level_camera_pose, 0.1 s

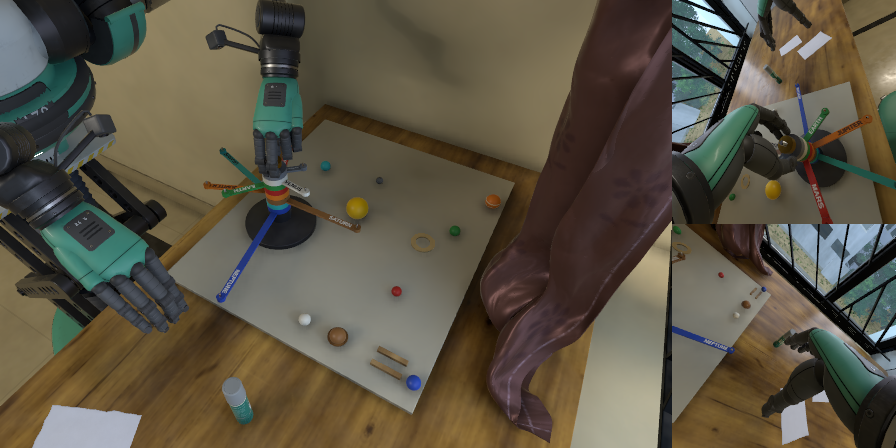R -248 469 317, 0 100 0, 86 0 -50, 96, tips 15 -12 123, 21 106 124, 4 106 125, -13 107 122, -28 104 102. L -107 477 585, 0 100 1, 6 -1 100, 36, tips 15 -21 124, 23 -72 125, 6 -72 125, -10 -40 66, -21 -39 59. Base. Camera 641, 0 74 68, 100 0 0
R438617329500600500586500450096t500500500i500500500m500500500r500500500l500500500 L473619396500600501506499600036t500500500i500500500m500500500r500500500l500500500 B500500500

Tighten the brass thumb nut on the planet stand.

L473619396500600501468499595036m500501500
